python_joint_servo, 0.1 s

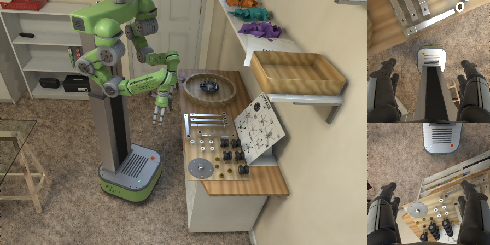R joints -7 -56 91 83 106 164 23, 350 -165 1025, 0 0 -100, 0 100 0, 126, tips 18 -74 147, 18 74 147, -18 74 147, -18 -74 147. L joints -31 -60 95 81 112 157 -126, 312 54 1024, 0 0 -100, 0 -100 0, 126, tips 18 74 147, 18 -74 147, -18 -74 147, -18 74 147. Torso joints 788. Base. Camera 793 -1234 1978, -21 73 -65, 94 34 7
right.servo_j([-0.128, -0.979, 1.595, 1.444, 1.844, 2.863, 0.401])
right.gripper.move(0.126)
right.move_thumb(0.018, -0.074, 0.147)
right.move_index(0.018, 0.074, 0.147)
right.move_middle(-0.018, 0.074, 0.147)
right.move_ring(-0.018, -0.074, 0.147)
left.servo_j([-0.544, -1.039, 1.658, 1.408, 1.962, 2.738, -2.208])
left.gripper.move(0.126)
left.move_thumb(0.018, 0.074, 0.147)
left.move_index(0.018, -0.074, 0.147)
left.move_middle(-0.018, -0.074, 0.147)
left.move_ring(-0.018, 0.074, 0.147)
torso.move(0.788)
base.move(0.000, 0.000, 0.000)

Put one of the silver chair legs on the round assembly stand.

right.servo_j([-0.118, -0.977, 1.593, 1.443, 1.848, 2.860, 0.395])
left.servo_j([-0.553, -1.029, 1.660, 1.396, 1.957, 2.741, -2.203])
base.move(0.005, 0.044, -0.110)
